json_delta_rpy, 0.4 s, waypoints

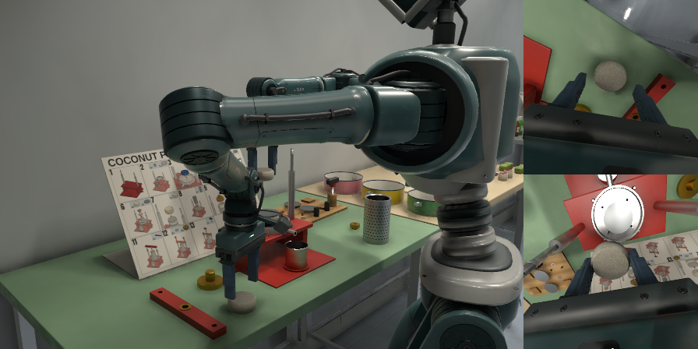R 444 -115 211, -1 0 -100, 37 93 -1, 55. L 356 177 55, 0 0 -100, 9 100 0, 75. Base. Camera -38 929 485, 41 -88 -24, -91 -42 0

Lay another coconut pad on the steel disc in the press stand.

{"right": {"position": {"x": -29.0, "y": 38.0, "z": -56.2}, "rotation": {"roll": 0.1, "pitch": -0.4, "yaw": 1.1}, "grip": 0.49}, "left": {"position": {"x": -0.2, "y": -0.4, "z": 0.1}}, "base": {"forward": -0.1, "left": 0.1, "turn_left": 0.0}}
